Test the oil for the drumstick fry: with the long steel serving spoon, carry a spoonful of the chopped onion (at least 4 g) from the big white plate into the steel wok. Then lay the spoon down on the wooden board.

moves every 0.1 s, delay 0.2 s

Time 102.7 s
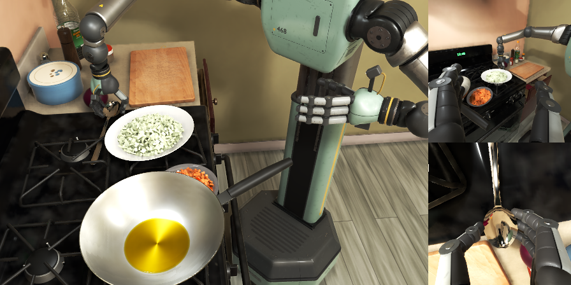C542 R411703518502600504400501507053t500464645i523528646m500534647r477530646e445609575 L559629431413507549550510586126t500576645i523426647m500426647r477426647e672663440

R507498520500503500500 L471505515486496506500t500489500i500510500m500510500r500510500
R507498520501503500500 L468506516485495506500t500490500i500511500m500511500r500511500
R507497519501503500500 L466505516484494506500t500492500i500511500m500511500r500511500
R508498520 L466506516484494507500t500494500i500511500m500511500r500511500
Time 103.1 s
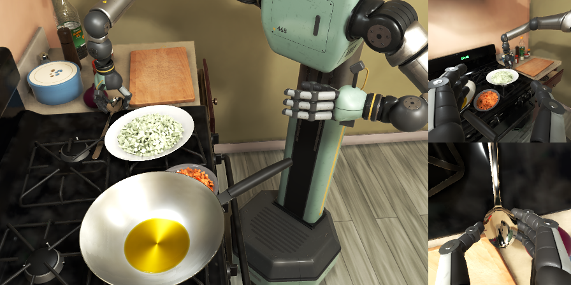C542 R413703525502600505401501511053t500464645i523528646m500534647r477530646e446608583 L549631435411509544545526585112t500566645i523436647m500436647r477436647e670664439

R509498522500502499500 L466506516484495507500t500495500i500511500m500511500r500511500
R509498523500502499500 L467506517484495507500t500494500i500511500m500511500r500511500
R509498523501502500500 L467506517483494507500t500493499i500511500m500511500r500511500
R509498524501502500500 L467506516484494506500t500491499i500511500m500511500r500511500
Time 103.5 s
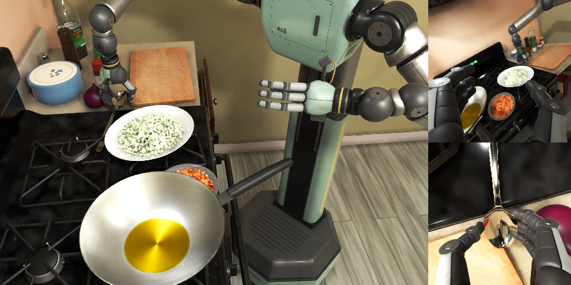C542 R416702534502600506401501515053t500464645i523528646m500534647r477530646e448609591 L534634442407509535535550579091t500558646i523449647m500449647r477449647e664665435

R509498523500502500500 L469506515485495506500t500490500i500512500m500512500r500512500
R508499521 L477504511489497505500t500490500i500512500m500512500r500512500
R508499518500501500500 L484503508492498503500t500490500i500512500m500512500r500512500
R506498510 L493501504496498502500t500490500i500511500m500511500r500511500
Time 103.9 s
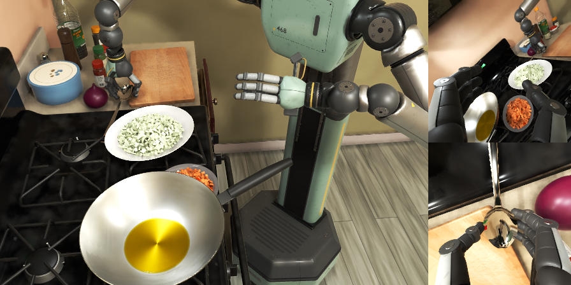C542 R419702544502600506402501517053t500464645i523528646m500534647r477530646e451610601 L519637448404508526524570567070t500550645i523462647m500462647r477462647e652672432

R503498503 Lt500490500i500506500m500506500r500506500
L502500499500500500500t500489500i500505500m500505500r500505500
L502500499t500488500
Lt500488500
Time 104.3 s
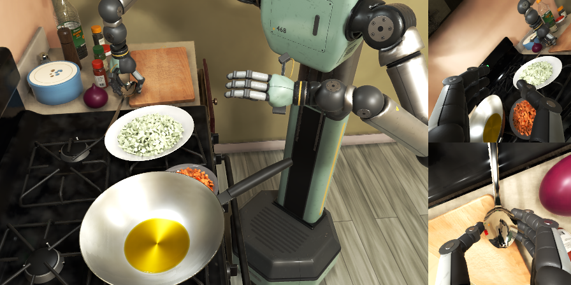C542 R421702549502600506402501518053t500464645i523528646m500534647r477530646e453611606 L514637450403506523520575563047t500539645i523475647m500475647r477475647e646675433

Lt500493498i500505499m500505499r500505499
Lt500499500i500500499m500500499r500500499
L503499500t500498500
Lt500498500i500498500m500498500r500498500
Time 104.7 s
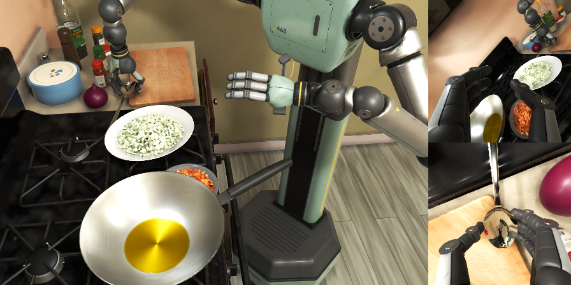C542 R421702548503600506402501518053t500464645i523528646m500534647r477530646e453611606 L514637450403507524520575563033t500528645i523477647m500477647r477477647e646675432

Lt500497500
L502499500
hold
R501497500498500500500 L499501502498499500500
R502493501495500500500 L493503505495498500500
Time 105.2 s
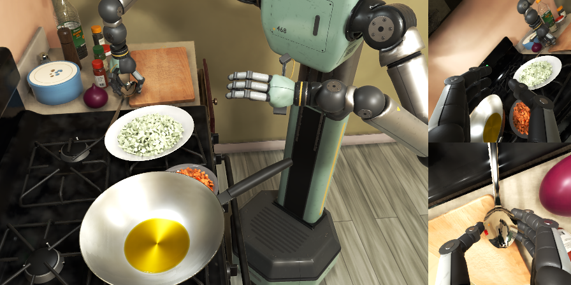C542 R421702548503600506402501518053t500464645i523528646m500534647r477530646e453611606 L514637450403507524520575563031t500525645i523477646m500477646r477477646e647675432

R503489501491499501500 L486506509491498501500
R503485502487498501500 L478510513487497501500
R504482501485498500500m500482496 L473512516484495501500
R504481498484498500500 L472512517483495501500
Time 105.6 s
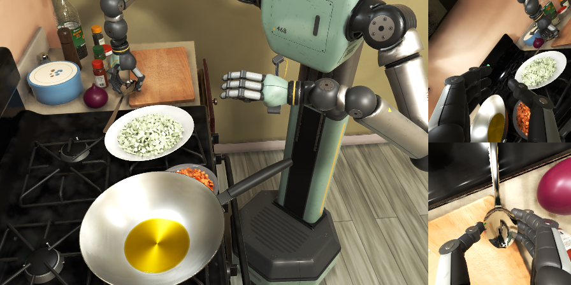C542 R421699548502600497401502517053t500464645i523528646m500534647r477530646e455612611 L509640452402508520518581555030t500525645i523477646m500477646r477477646e642677432

R507480491485497500500 L472514517483495501500
R510479481487495500500 L472514516483495501500
R513478473490493499500 L472514515483495501500
R513479470491493499500 L472513514483495502500
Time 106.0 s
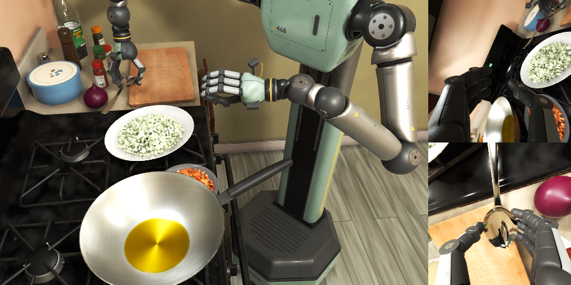C542 R423691546503597475401506512053t500464645i523528646m500534646r477530646e463615623 L496646459401511511514593535030t500525645i523477646m500477646r477477646e628685438

R513481470492494499500 L472514516483495502500
R513485471494494499500 L473514517483495501500
R513489471495493498500 L472513518483496501500
R513493469496493498500 L472513516482495501500
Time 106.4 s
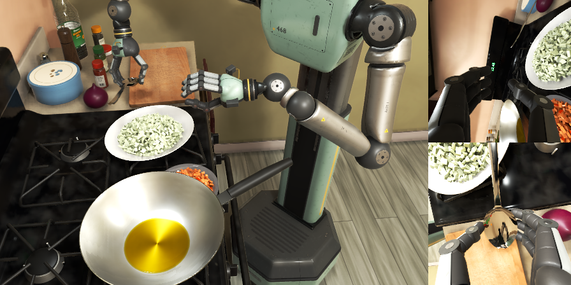C542 R428683533507593464400508501053t500464645i523528646m500534646r477530646e462614623 L483652465401510501510599511030t500525645i523477646m500477646r477477646e616695453

R512495469497493498500 L472514515482495502500
R512497469497493498500e489489479 L472514515482495502500
R511497473498494498500e489491480 L471514513485495501500
R509496478498495499500e492493483 L471514509489496501500
